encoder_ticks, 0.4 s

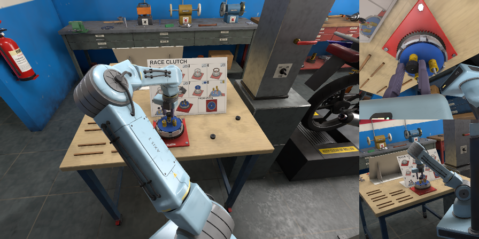R joints -17 45 -70 105 26 77 153, 488 -226 103, 1 -1 -100, -90 -43 0, 30. Torso joints 457. Head -40 42. Camera 4 131 611, 57 -48 -67, -64 -76 0
1853,2564,1247,3239,2340,2924,3788,30,457,1592,2525

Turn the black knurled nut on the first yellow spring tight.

1851,2555,1243,3235,2320,2938,3786,34,457,1593,2526
